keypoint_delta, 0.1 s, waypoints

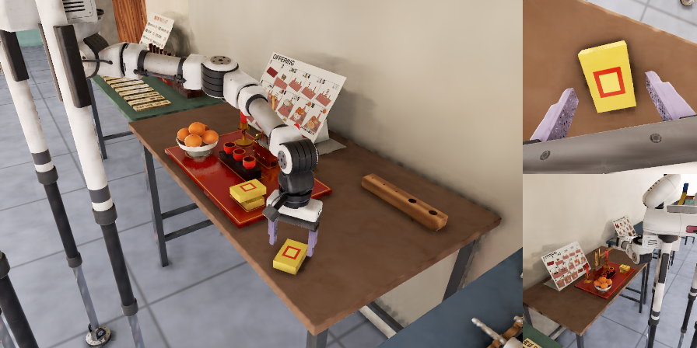R 74 583 690, 0 100 0, -90 0 43, 80. Base. Camera 631, 0 50 87, 100 -1 0

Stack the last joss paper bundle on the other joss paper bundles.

R499513500502500500503501502 B500500500
